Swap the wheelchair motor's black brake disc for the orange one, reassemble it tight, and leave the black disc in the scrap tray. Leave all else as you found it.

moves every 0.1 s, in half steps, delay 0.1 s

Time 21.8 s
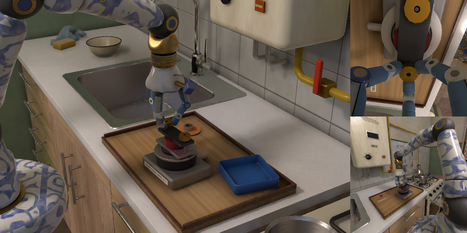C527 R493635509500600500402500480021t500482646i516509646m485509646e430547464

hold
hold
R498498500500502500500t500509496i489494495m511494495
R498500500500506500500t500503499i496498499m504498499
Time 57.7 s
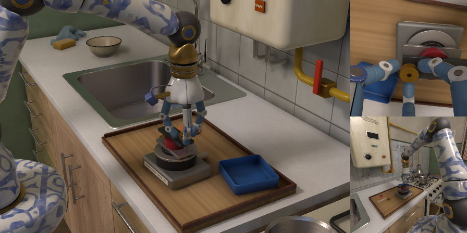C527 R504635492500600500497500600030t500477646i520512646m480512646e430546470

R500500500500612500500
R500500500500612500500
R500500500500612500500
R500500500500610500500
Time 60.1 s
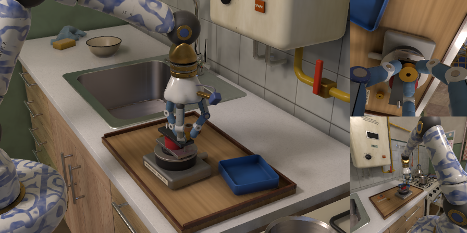C527 R504635492500600500404500472024t500480647i517510646m482510647e427546485

R500500500500410500500t500508496i491494495m510494495
R500500500500390500500t500513495i487492492m515491492
R500498500500386500500t500513494i486491491m516491491
R500498500500384500500i486491492
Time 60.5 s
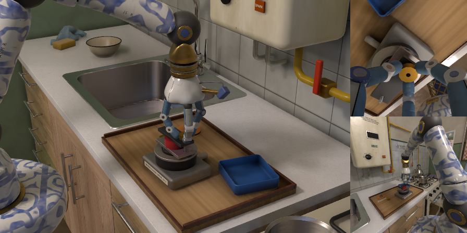C527 R504635492500600500432500427021t500482646i515510646m483509646e427546484

R500498500500384500500
R500498498500384500500
R500498498500386500500
R500498498500386500500
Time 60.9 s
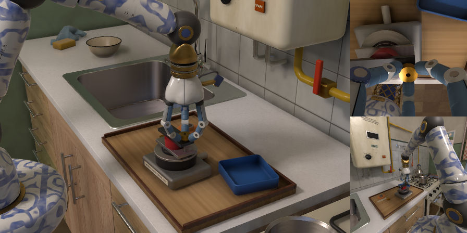C527 R504635492500600501508501400020t500482646i515509646m484509646e428546481

R500498498498386500500
R500498498498384500500
R500498498500384500500
R500498498500386500500
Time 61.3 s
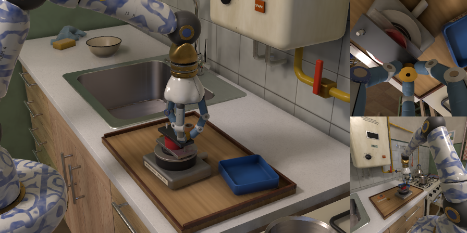C527 R504635492500600500579500439020t500482646i515509646m484509646e428546478

R500498498500386500500
R500498498500384500500
R500498498498386500500
R500498498498386500500
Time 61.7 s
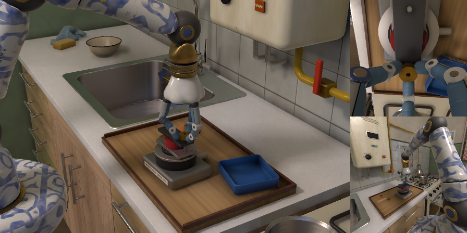C527 R504635492500600500599500517020t500482646i515509646m484509646e429546475

R500500498500386500500i486491492m514491493
R500500498500386500500
R500498498498384500500
R502498498498384500500
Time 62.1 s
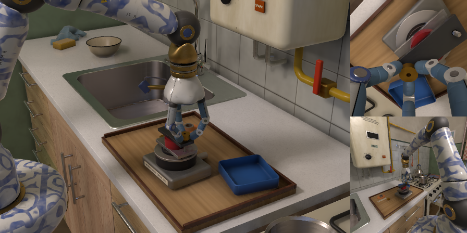C527 R504635492500600500555500584020t500482646i516509646m484509646e429546473

R502500498500386500500
R500500498500386500500
R500500498500386500500
R502500498498386500500
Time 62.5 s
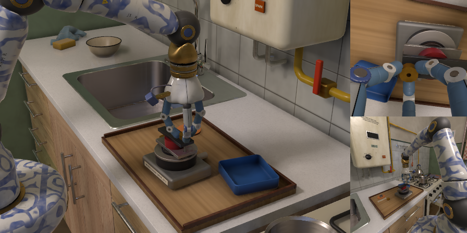C527 R504635492500600500475500597020t500482646i516509646m484510646e430546470

R502498498498386500500e507504476
R500500498500386500500
R500500498500390500500
R500500498500412500500
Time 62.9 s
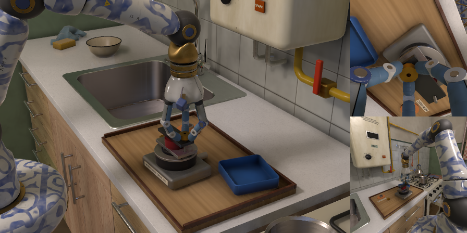C527 R504635492500600500412500547020t500482646i515510646m484510646e431547465

R500500500500442500500
R500500500500472500500
R500500498500490500500
hold
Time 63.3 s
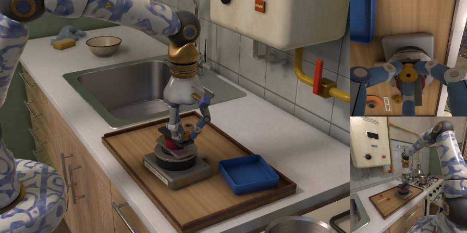C527 R504635492500600500400500503020t500482646i515510646m483509646e432548463

Rt500511495i487489492m515491491
R500500500500502500500t500508497i490492495m512493494
Rt500503499i497497498m504498498
R500500498500506500500t500500499i500501500m499500500
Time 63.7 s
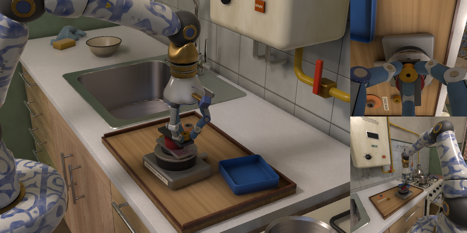C527 R504635492500600500400500502020t500482646i515509646m483509646e432548463

R500500498500524500500t500499499i501501500m499501500
R500500500500548500500t500498500i501501500m499501500
R500500500500576500500t500498500i502501500m498501500
R500500500500598500500t500498500
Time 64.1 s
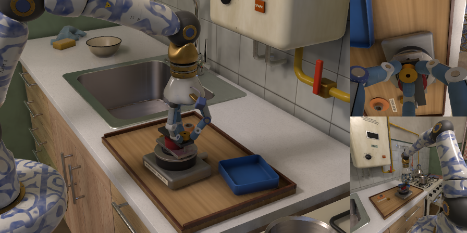C527 R504635491500600500402500519025t500480646i516510646m481511647e431547464

R500498500500610500500t500499500
R500498500500610500500i501501500
R500500500500610500500t500499500i502501500
R500500500500612500500t500499501
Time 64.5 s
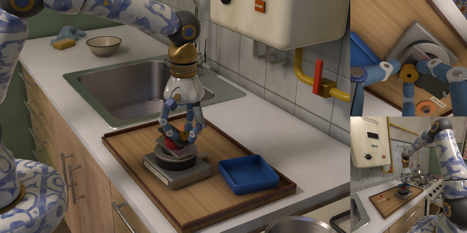C527 R504635491500600500441500581028t500478646i518511646m480512647e430546467

R500498502500612500500
R500498500500610500500t500499501i501500501
R500500500500610500500t500499500
R500500500500612500500i501500500
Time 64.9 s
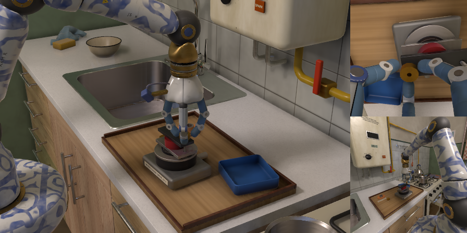C527 R504634492500600500517500599030t500477647i520512646m480512647e430546471

R500500500500612500500
R500500500500612500500
R500500500500610500500
R500500500500612500500
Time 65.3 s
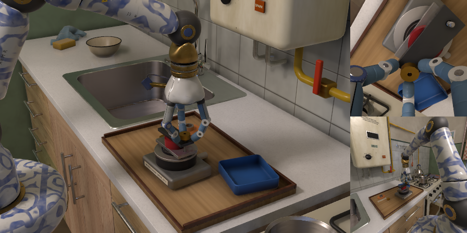C527 R504635492499600499583501556031t500476647i520512646m480512647e429546474

R500498500500610498500
R500498500500612498500
R500500500502610500500
R500500500502610500500
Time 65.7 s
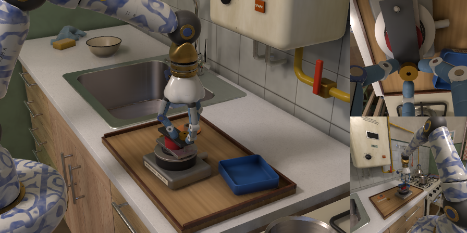C527 R504634492500600500598500479031t500476647i520512646m480512647e429546477

R500500500500612500500
R500498500500612500500
R500500500500612500500
R500500500500612498500
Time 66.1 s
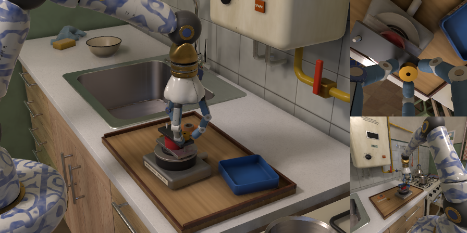C527 R504635492499600500561501421031t500476647i520512646m480512647e428546480

R500500500500610498500
R500498500500610500500
R500500500500610500500
R500500500500612500500
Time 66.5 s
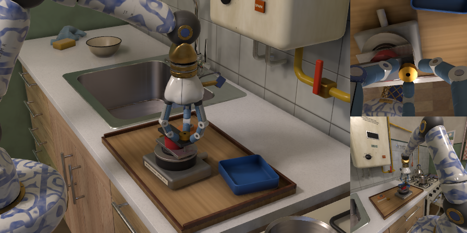C527 R504635492500600501476501403031t500476647i520512646m480512647e428546482

R498500500500610500500
R500500500500608500500t500503500i498499500m503499500
R500500500500584500500t500505500i496498500m504498500e498500504
R500498500500556500500t500505500m504497500
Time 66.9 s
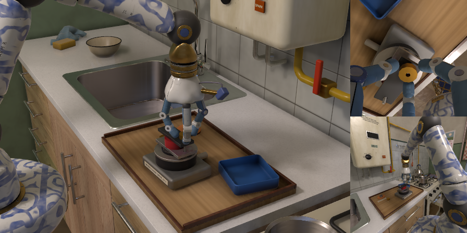C527 R504635492500600500414500449030t500477647i520512646m480511647e427546485

Rt500505500i496497500m504497500
R500500500500496500500t500500499i496497501m500499500
R500500500500450500500t500502499i500499500m502498499
R500500500500410500500t500506497i494496496m509495495
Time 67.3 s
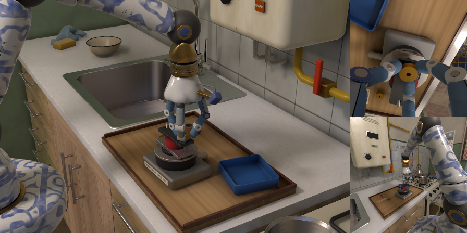C527 R504635492500600500405500470024t500480647i517510647m483510648e427546485

R500500500500388500500t500511496i489493493m515493493
R500500498500384500500t500514494i484491491m519491490
R500498498500384500500
R500498498500384500500m517491491
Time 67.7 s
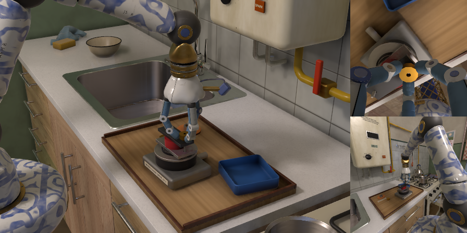C527 R504635492500600500449500414021t500482646i516509646m484509646e428546483

R500498498500384500500
R500498498500386500500
R500498498500386500500
R500498498500384500500
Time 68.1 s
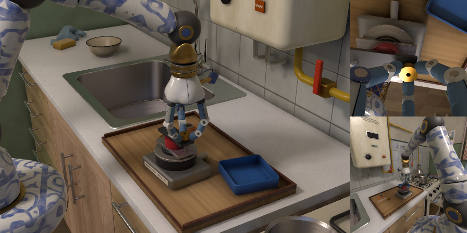C527 R504635492500600501529501404020t500482646i515509646m484509646e428546480

R500498498500386500500
R500498496498386500500
R500498496498384500500
R500496496500388500500
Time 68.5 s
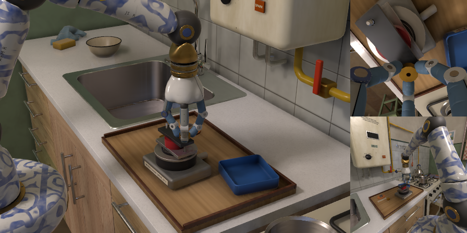C527 R504635492500600500590500457020t500482646i516509646m484509646e428546477

R500496498500414500500
R500496498500442500500
R500494498500472500500
R502496498500490500500
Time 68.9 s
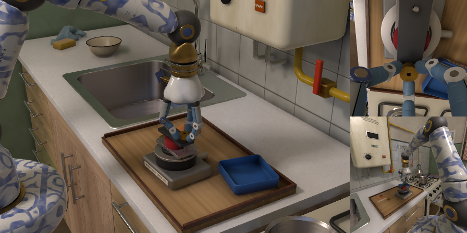C527 R504634492500600500598500518020t500482646i516509646m485509646e429546475

Ri484491490
hold
R500496498500498500500
R500496498500486500500
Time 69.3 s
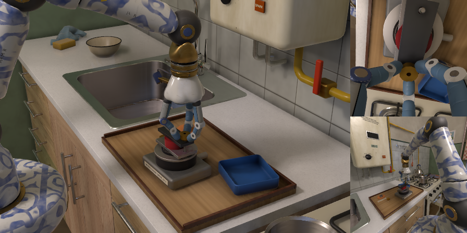C527 R504634492500600500597500524020t500482646i516509646m485509646e429546475

R500498498500470500500
R500498498500450500500
R500500498500434500500
R500500498500416500500
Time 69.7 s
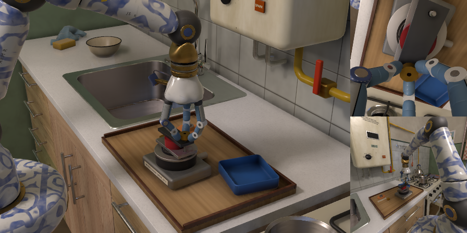C527 R504634492499600500590501543020t500482646i516509646m485510646e429546474

R500498498500400500500
R500498498500394500500
R500500498500392500500
R500500500500392500500
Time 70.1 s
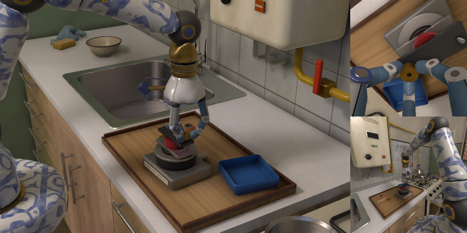C527 R504634492500600500544500590020t500483646i516510646m485510646e429546472

R500498500500392500500
R500498500500394500500
R498500500500394500500
R498498500500392500500
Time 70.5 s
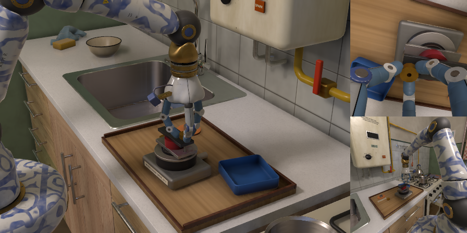C527 R504634492500600500468500595020t500483646i516510646m484510646e430546469

R498498500500392500500
R498498500500392500500
R498498500500396500500e505504476
R498496500500420500500
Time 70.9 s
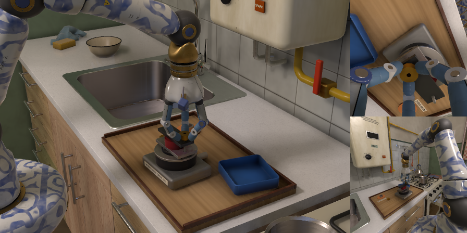C527 R504634492500600500410500545020t500482646i516510645m484510647e431547466

R498496500500444500500
R498496500500472500500
hold
hold
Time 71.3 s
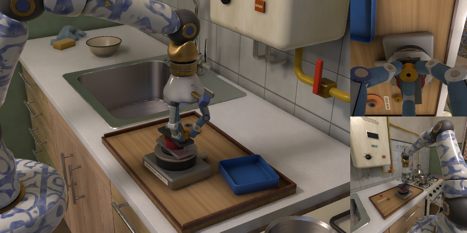C527 R504634492500600500400500502020t500482646i516509645m484509646e431547463

R500484500t500508497i488495495m511494495
R502470494500504500500t500509496i488494494m512493494
R511474471500524500500t500508496m512494494
R522494445500546500500
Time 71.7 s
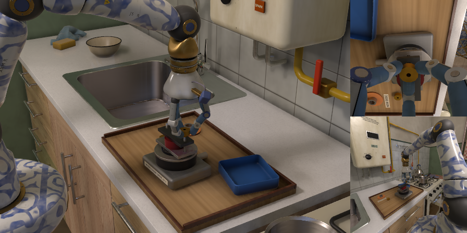C527 R504631491500600500400500503021t500482646i516510646m484510647e430547463

R533522424500568500500
R534546418500580500500t500510496i487493493m513492493
R529570429500586500500t500511495i485492492m515492492
R523586443498586498500t500512495i484491491m517491491
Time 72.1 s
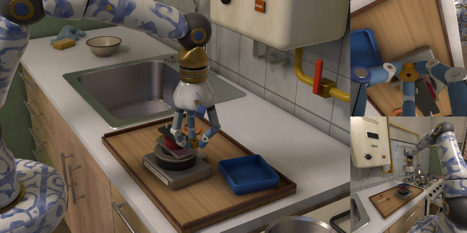C527 R510634478500600500411500546021t500482646i516510646m484510647e434549460

R516594461498588498500
R509590478500584500500
R504570490500564500500
R500548496498540498500
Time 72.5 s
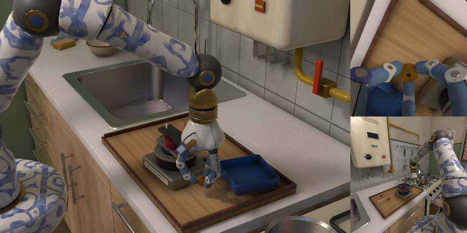C527 R513653469500600500455500589020t500482646i516510645m484510647e441554459

R498530500498520498500
R500520500t500509496i488493494m513493494
R500510500t500503499i496498498m504497498
Rt500499500i501500500m499500500
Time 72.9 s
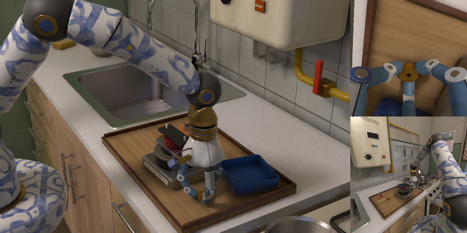C527 R514661468500600499473501596020t500482646i516510646m484510647e444556460

Rt500499500i501501500m499501500
Rt500498500i501501500m499501500
Rt500498500i502501500m498501500
Rt500496500i503502500m497502500
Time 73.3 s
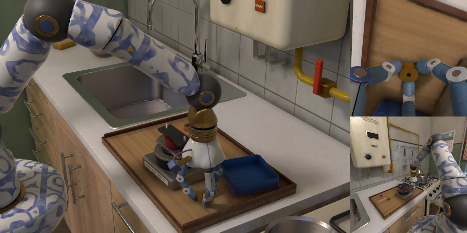C527 R514661468500600499472501596025t500480647i518511646m482511647e444556460

Rm497502500
Rt500497500i502501500
hold
hold
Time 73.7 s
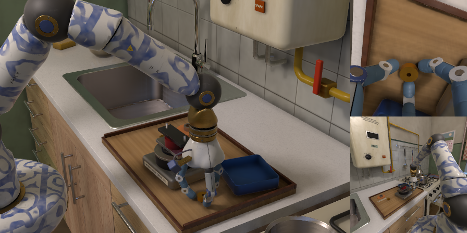C527 R514661468500600499472501596033t500476647i521513646m479513647e444556460

hold
R500498500i501500501
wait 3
R500482500
R500458500500502500500t500498500i502501500m498501500
R498430504500516500500t500492500i507504500m493503500
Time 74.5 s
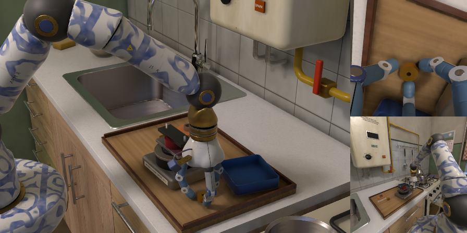C527 R514660468500600499472501596033t500476647i522513647m479513647e444556460

R496410508500534500500t500487500i511506500m488506500
R493398520502554500500t500484500i514508500m485508500
R489398533502568500500t500484500i514508500m486508500
R480408553500576500500
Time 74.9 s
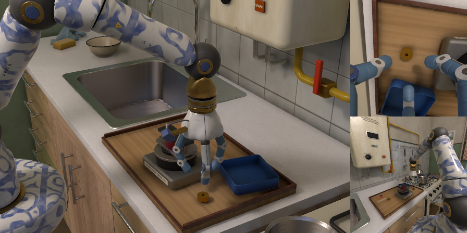C527 R513642470501600499494501600057t500463647i531518647m468518647e437551463

R473428571500576502500
R468454590502576502500
R466482598502574500500
R466512594500572500500
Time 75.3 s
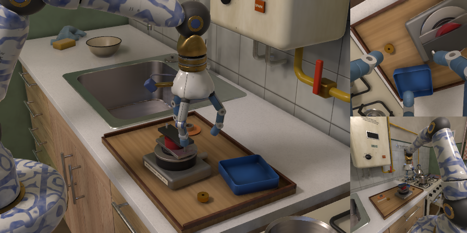C527 R507627484500600500548500588078t500452647i541524647m460523647e429546471

R468532582500568502500
R478540555502550502500
R491534526502528500500
R498520508
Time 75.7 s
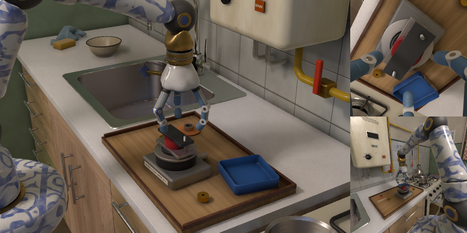C527 R501632501500600499582501558078t500452647i541524647m459523647e428545477

hold
hold
hold
R498510498
R496518500
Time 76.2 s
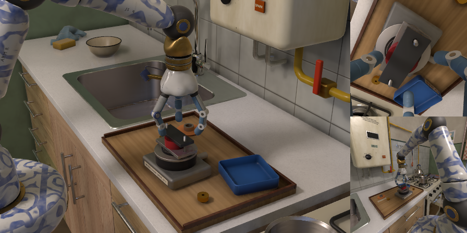C527 R501634502500600500584500554078t500452647i541524647m459523647e428545478

R496524500
R498524500
R500524498
R500520500
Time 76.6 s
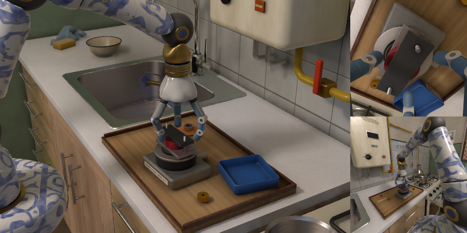C527 R500639502500600500584500554078t500452647i541524647m459523647e429546478

R500512500
hold
hold
Rt500503500i498498500m503499500
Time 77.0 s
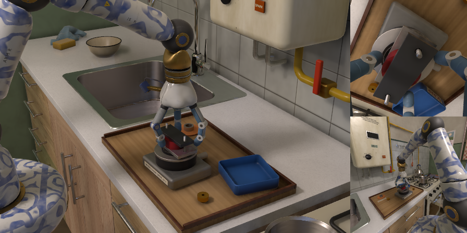C527 R500642502500600500584500554078t500452647i541524647m459523647e430546478

Rt500509500i493496500m507496500
Rt500512500i490494500m511494500
Rt500509500i489494500m511493500
Rt500498499i489494499m511493499
Rt500497499i488493499m512493499
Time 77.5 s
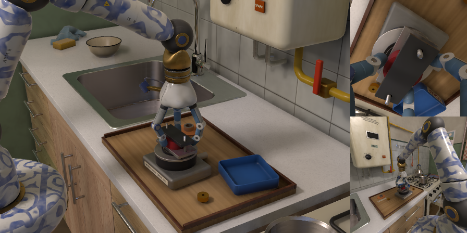C527 R500642502500600500584500554060t500459647i532518647m469518647e430546478

Ri489494499m512493499
Ri490494500m511494500
Ri495497500m501499499
Rt500510499i491495496m510494495
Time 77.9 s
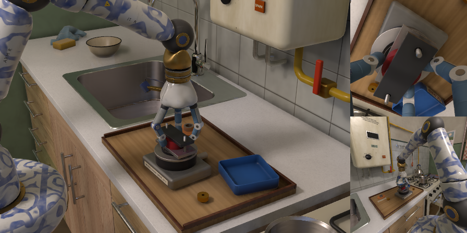C527 R501642502500600500584500554047t500455647i522513647m478513648e430546478

Rt500519496i482489489m520488488
Rt500525493i475485483m527484482
Ri476485484m526484483
hold
Ri477485485m525484484
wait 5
R500496498m525483484
hold
hold
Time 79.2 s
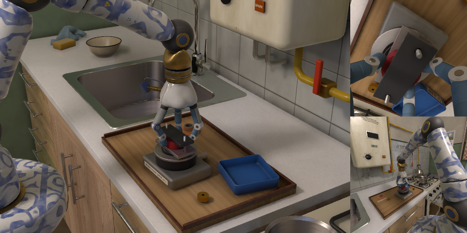C527 R500642502500600500584500554044t500458646i520512646m480513646e430546478

hold
R498482500
R498468500
R498456500i477484486m524482485
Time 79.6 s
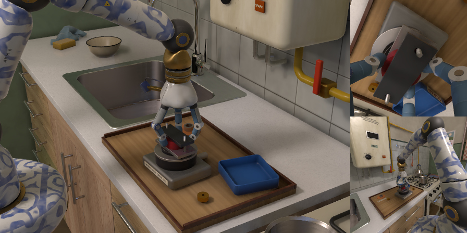C527 R501641502500600500584500554044t500458646i520512646m480513646e430546478

R498446502
R490432510
R481426523
R460448544500502502500
